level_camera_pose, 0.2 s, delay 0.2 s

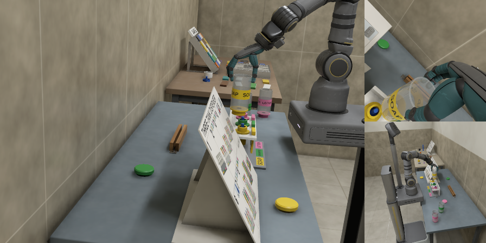R 205 268 1388, -1 100 0, -99 -1 16, 50, tips 14 8 105, 20 71 105, 5 70 105. Base. Camera 539, 2 29 96, 100 -6 0
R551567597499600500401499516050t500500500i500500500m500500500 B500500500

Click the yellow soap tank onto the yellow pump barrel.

R554574591500600500401500515035t501533492i499483497m500484496
